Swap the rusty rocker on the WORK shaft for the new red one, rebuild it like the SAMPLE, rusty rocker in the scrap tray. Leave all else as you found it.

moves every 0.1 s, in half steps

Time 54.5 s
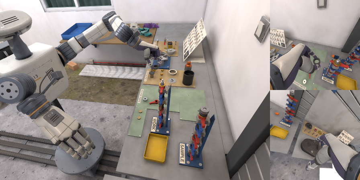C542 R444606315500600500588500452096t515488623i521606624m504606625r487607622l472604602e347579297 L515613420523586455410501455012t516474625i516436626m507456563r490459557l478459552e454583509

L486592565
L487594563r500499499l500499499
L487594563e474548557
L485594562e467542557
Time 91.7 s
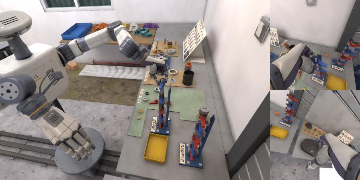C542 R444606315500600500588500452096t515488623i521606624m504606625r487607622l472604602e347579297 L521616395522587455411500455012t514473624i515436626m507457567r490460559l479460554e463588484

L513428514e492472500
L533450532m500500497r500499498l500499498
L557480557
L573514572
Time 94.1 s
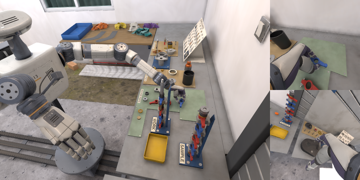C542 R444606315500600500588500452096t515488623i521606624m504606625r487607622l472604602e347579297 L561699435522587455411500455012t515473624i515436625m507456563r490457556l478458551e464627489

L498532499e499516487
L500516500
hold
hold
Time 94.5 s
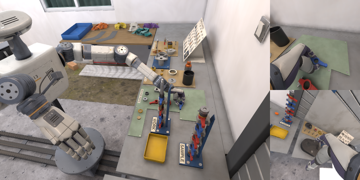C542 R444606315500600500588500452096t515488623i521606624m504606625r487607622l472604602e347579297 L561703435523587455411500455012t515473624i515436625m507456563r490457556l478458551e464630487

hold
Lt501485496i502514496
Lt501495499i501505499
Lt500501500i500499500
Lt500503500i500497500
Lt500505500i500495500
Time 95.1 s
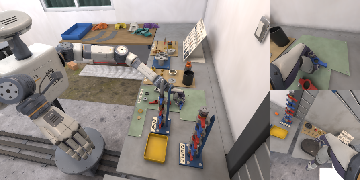C542 R444606315500600500588500452096t515488623i521606624m504606625r487607622l472604602e347579297 L560703435523587455411500455016t515475624i515433626m507456563r490457556l478458551e464630487

Lt500512500i500487500m500501505r500500503l501502502
Lt500508500i500490500m500501506r500501504l501503503
Lt500504500m500500506r500502507l500501504
Lm500500506r499501504l500501503
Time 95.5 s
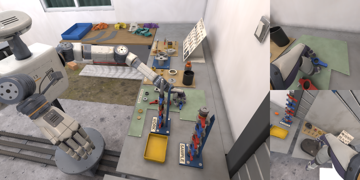C542 R444606315500600500588500452096t515488623i521606624m504606625r487607622l472604602e347579297 L560703435523587455411500455030t515484624i515422626m507457569r491459560l479461554e464630487

Lm499500505r499500503
Li500501500r500500502l500500502
Lm500500502r500500502l501500502
L500496500r500500502
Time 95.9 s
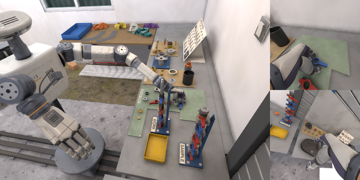C542 R444606315500600500588500452096t515488623i521606624m504606625r487607622l472604602e347579297 L560703435523587455411500455029t515484625i515423626m506457574r490459564l479461557e464630487

L500478500l501500502
L498456499r500501501l500500502
L491428495r500501501
L480412488
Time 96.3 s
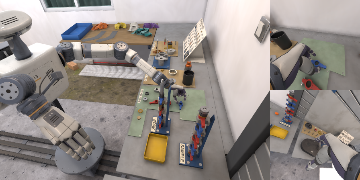C542 R444606315500600500588500452096t515488623i521606624m504606625r487607622l472604602e347579297 L559692434523587455411500455029t515484625i515423626m506457574r490460566l479461559e464626491

L464404480e497446541
L450410471500502500500
L441412467
L437416466
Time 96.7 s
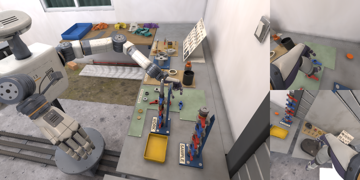C542 R444606315500600500588500452096t515488623i521606624m504606625r487607622l472604602e347579297 L549674428523587455411500455029t515484625i515423626m506457574r490460566l479461559e463616500

L437416466
Re502500501 L437414466e496462515
L437416464e495458511
L437416464
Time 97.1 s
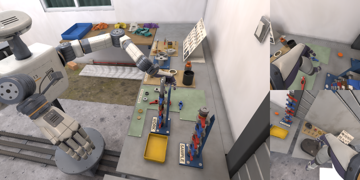C542 R444607315500600500588500452096t515488623i521606624m504606625r487607622l472604602e347579297 L536656421523586455411501455029t515484625i515423626m506457574r490460566l479461559e461608504

L437416464
L439414464
L437416464
L438418462e503462482
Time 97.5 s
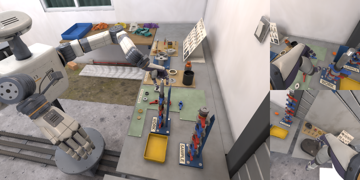C542 R444606315500600500588500452096t515488623i521606624m504606625r487607622l472604602e347579297 L523638414523586455411500455029t515484625i515423626m506457574r490460566l479461559e461602503

L446424456e506462472
L461438447e509466459
L488472445e512480449
L511504445
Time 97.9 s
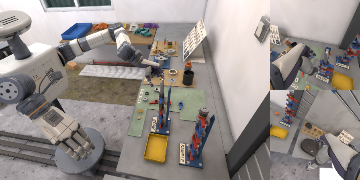C542 R443606315500600500588500452096t515488623i521606624m504606625r487607622l472604602e347579297 L517629404523587455411500455029t515484625i515423626m506457574r490460566l479461559e463595496

L521526456
L517530467
L512530480
L506530485
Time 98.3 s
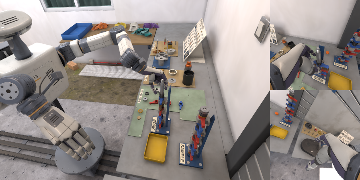C542 R444606315500600500588500452096t515488623i521606624m504606625r487607622l472604602e347579297 L520635397522587455410500455029t515484625i515423626m506457574r490460566l479461559e465597488

L506528487
L506526487
L504516493
hold
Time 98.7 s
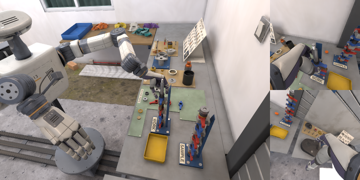C542 R444606315500600500588500452096t515488623i521606624m504606625r487607622l472604602e347579297 L521639395522587455410500455029t515484625i515423626m506457574r490460566l479461559e465600486

hold
L500500500
Lt500495500i500506500
hold
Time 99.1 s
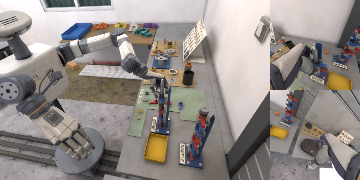C542 R444606315500600500588500452096t515488623i521606624m504606625r487607622l472604602e347579297 L521639395522587455410500455027t515483625i515424626m506457574r490460566l479461559e465600486

L500500500t500495500i500507500
Lt500496500i500507500
Lt500496500i500507500
Lt500495500i500507500
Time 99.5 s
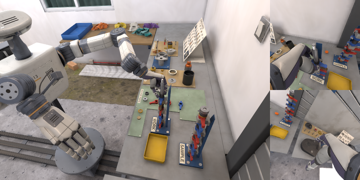C542 R444606315500600500588500452096t515488623i521606624m504606625r487607622l472604602e347579297 L521639395522587455410500455016t515476625i515434626m506457574r490460566l479461559e465600486

Lt500495500i501507500
Lt500495500i500502500
Lt500495500i500501499
Lt500498499i501507498
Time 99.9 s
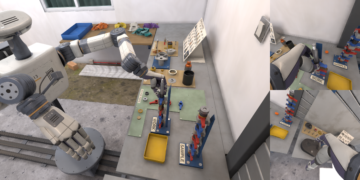C542 R444606315500600500588500452096t515488623i521606624m504606625r487607622l472604602e347579297 L521639395522587455410500455011t515472625i515435626m506457574r490460566l479461559e465600486

Lt501493498i502513497m500500498r500500499l500500499
Lt501488496i503518495m500500497r500500497l501500497
L498496499t501486496i503519494m500500497
L498480499m500500497r500500497l501499497
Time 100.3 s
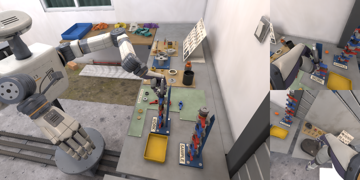C542 R444606315500600500588500452096t515488623i521606624m504606625r487607622l472604602e347579297 L521639395522587455411500455009t515472624i516438626m507457571r490460563l479461557e465600486

L499460498i502517494m500500497r500500497l501499497
L499438498m500500497e495466496
L498428499t502486496m500500497r500500497l500500498
L498424499
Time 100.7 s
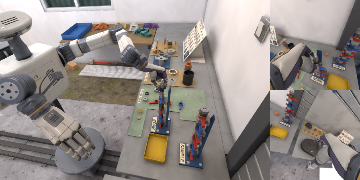C542 R444606315500600500588500452096t515488623i521606624m504606625r487607622l472604602e347579297 L521626395522587455411500455009t515472624i515438626m507456568r490460560l479460554e465594485

L498426499m500500497r500499497l500500498
L498424499
L498424501m500500497r500499498l500499498
L501428511e492468498
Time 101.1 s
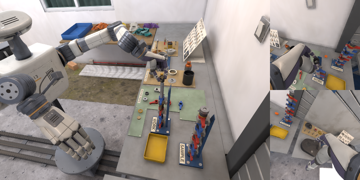C542 R444606315500600500588500452096t515488623i521606624m504606625r487607622l472604602e347579297 L521611395522587455410500456010t515472624i515438626m507456564r490459557l479460552e464589484

L509438527e490470514
L523466560m500499499r500499499l500499499
L532496588
L535524599
